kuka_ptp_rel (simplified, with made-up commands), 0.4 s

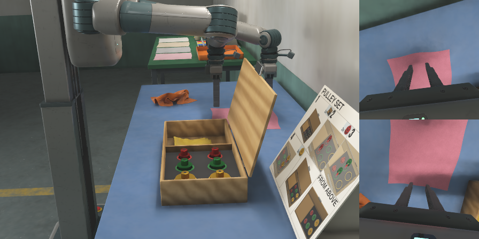R joints 87 14 -108 105 -98 73 -81, 516 8 872, 0 0 -100, -11 -99 0, 43. L joints 78 3 -90 55 80 -83 46, 726 -16 872, 0 0 -100, -11 -99 0, 43. Torso joints 752. Base. Camera 350 -1628 1379, 0 94 -33, 100 -2 -4

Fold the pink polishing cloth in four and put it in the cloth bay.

R: PTP_REL {A1 -1.64, A2 -0.30, A3 -0.94, A4 -1.29, A5 -1.58, A6 -1.01, A7 -0.38}
L: PTP_REL {A1 -0.92, A2 -1.06, A3 -1.49, A4 -3.05, A5 0.42, A6 2.07, A7 -1.67}
